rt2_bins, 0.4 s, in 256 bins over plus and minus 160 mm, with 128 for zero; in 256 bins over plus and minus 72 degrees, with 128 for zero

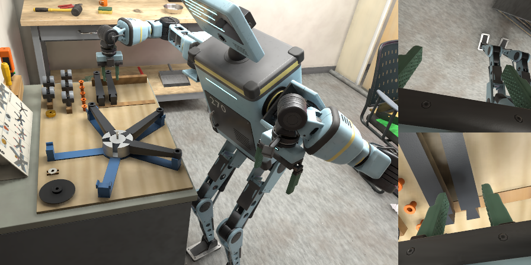R 299 -591 116, -1 1 -100, -94 33 1, 46. L 297 398 275, 0 0 -100, 0 -100 0, 110. Base. Camera 957 823 930, -54 -61 -58, -79 60 9

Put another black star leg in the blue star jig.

0 128 129 93 127 127 128 147 128 128 128 128 128 128 0 128 128 128
